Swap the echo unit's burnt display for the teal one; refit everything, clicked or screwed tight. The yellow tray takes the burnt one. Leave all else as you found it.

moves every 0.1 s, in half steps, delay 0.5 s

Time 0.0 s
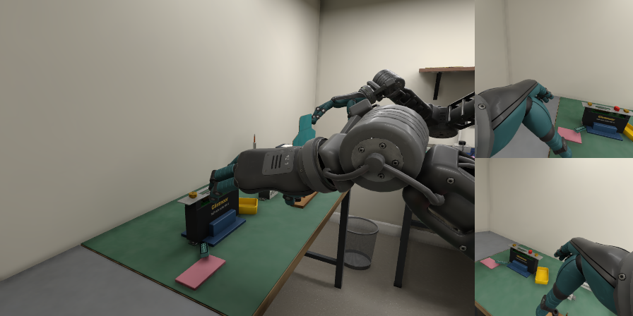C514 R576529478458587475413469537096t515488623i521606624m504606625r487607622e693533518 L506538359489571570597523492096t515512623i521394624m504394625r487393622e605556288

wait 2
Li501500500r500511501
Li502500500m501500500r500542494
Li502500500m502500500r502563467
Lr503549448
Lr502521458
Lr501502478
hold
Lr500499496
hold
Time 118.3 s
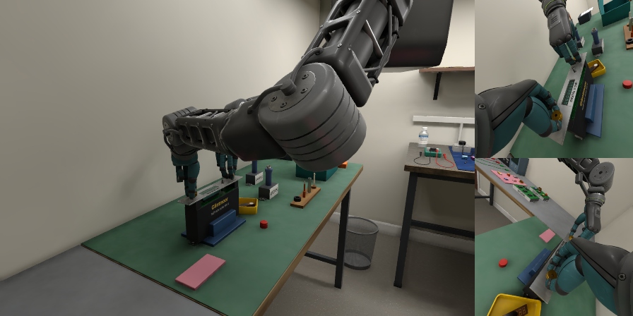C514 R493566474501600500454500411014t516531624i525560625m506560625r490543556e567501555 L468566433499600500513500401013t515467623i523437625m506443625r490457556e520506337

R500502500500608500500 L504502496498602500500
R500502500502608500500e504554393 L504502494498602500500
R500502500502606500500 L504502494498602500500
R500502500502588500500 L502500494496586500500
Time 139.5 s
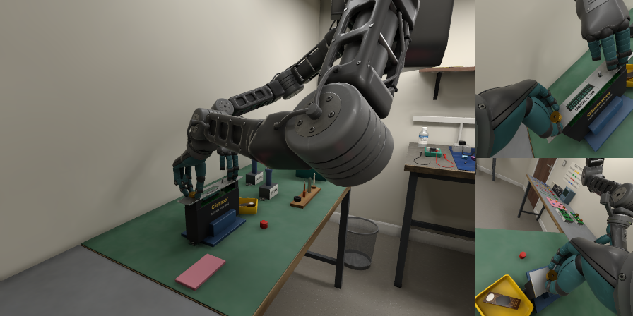C514 R494567474500600500525500403022t515528624i524565626m506565625r490540566e553496550 L469567434500600500574500433024t515472624i524433625m506434625r490460566e529512337

R498502500500570500500t501520494i499493497m500495496e545500543 L502502500500568500500t501488497i499503499m500505498r500500499
R500502498500590500500t501515496r500500497 L502502500500588500500t502481494i499507497m500509497r500500497
R500500498500598500500t502516495m499493497r500500497 L500500500500594498500t502479493i499510497m499511496
R500500498498596500500i498492497e567518533 L500500500500592498500r500500497
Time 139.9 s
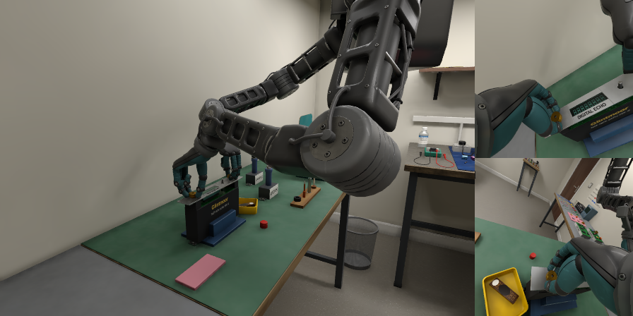C514 R494567474500600500547500412018t516527625i524561626m506560626r490540566e546495544 L468566434500600500588500453019t515471625i524437625m506438626r490460566e536519343

R500500498498590500500t503519494i498491497m499492497r500500497e566530517 L500500500502590498500r500500497
R500500498500582500500t503521493i498490497m500492497r500501497 L500500500502590498500t500480493m500509496e454486530
R500500498500582500500t504521493 L500500500500592498500i498509497r500499497
R498500498500588500500r500501498 L502500500500596500500
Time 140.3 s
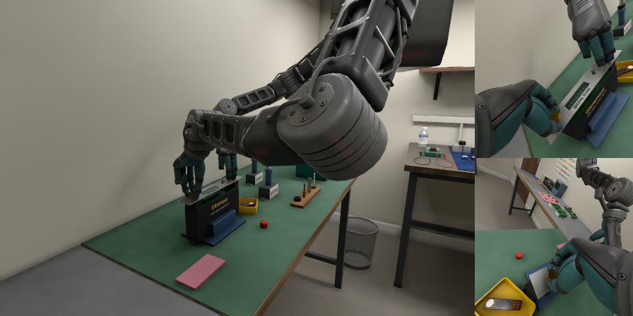C514 R493567474500600501496501400015t515531624i524561625m507561625r490540562e555495552 L469567434499600499553500415015t516468624i524438625m506439625r490460564e527510335

R498500500500594502500m500491496 L502500500500598500500r500499497
R498498500500600502500 L502500500500600500500
R498498500500604500500r500501499 L502500500500600498500t500484495i499507497m500508496r500499498
R498498500502606500500 L500500500500602498500t500486496i499506498m500507497
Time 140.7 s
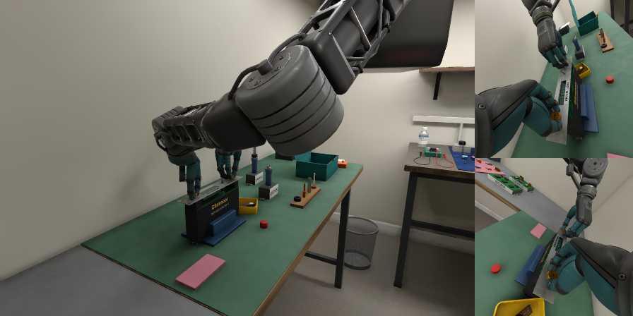C514 R494567474501600500443501418014t514531624i524560625m506560625r490541559e567500556 L468567434500600500498500400014t516468624i524438625m505440625r490460561e514502337

R498498500502608500500 L500500500500602500500t500483495i499507498m500509496r500499499
R498498500502606500500e493550388 L502500500500600500500t500481494i499508498r500499499
R500498500502592500500 L502500500498588500500t500480493i499508497m500510496
R500498500502572498500t504521493i498491497m499492497r500501500 L500500500498568500500t500482494i499506497m500508496
